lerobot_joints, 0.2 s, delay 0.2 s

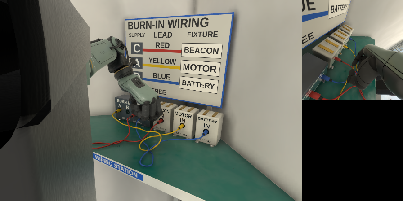R joints 22 8 90 -33 -104 113, 439 -271 71, 16 -5 -99, -75 -66 -9, 6, tips 22 39 129, 24 74 131, 8 52 89, -14 48 79. Torso joints 785. Base. Camera -172 -136 327, 93 -24 -28, -24 -97 2
{"j1.pos": 22.2, "j2.pos": 7.5, "j3.pos": 89.5, "j4.pos": -32.7, "j5.pos": -103.5, "j6.pos": 113.3, "grip.pos": 5, "thumb_x.pos": 22.3, "thumb_y.pos": 38.6, "thumb_z.pos": 128.6, "index_x.pos": 24.1, "index_y.pos": 74.5, "index_z.pos": 131.0, "middle_x.pos": 8.2, "middle_y.pos": 52.3, "middle_z.pos": 89.0, "ring_x.pos": -13.6, "ring_y.pos": 48.2, "ring_z.pos": 79.5, "t1.pos": 784.5, "forward.pos": 0.0, "left.pos": 0.0, "turn_left.pos": 0.0}

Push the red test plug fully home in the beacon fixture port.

{"j1.pos": 26.6, "j2.pos": 4.9, "j3.pos": 92.8, "j4.pos": -30.6, "j5.pos": -101.2, "j6.pos": 109.9, "grip.pos": 5, "thumb_x.pos": 22.4, "thumb_y.pos": 38.3, "thumb_z.pos": 128.6, "index_x.pos": 24.1, "index_y.pos": 74.4, "index_z.pos": 131.0, "middle_x.pos": 8.2, "middle_y.pos": 52.4, "middle_z.pos": 88.7, "ring_x.pos": -13.6, "ring_y.pos": 48.0, "ring_z.pos": 79.4, "t1.pos": 784.5, "forward.pos": 0.0, "left.pos": 0.0, "turn_left.pos": 0.0}
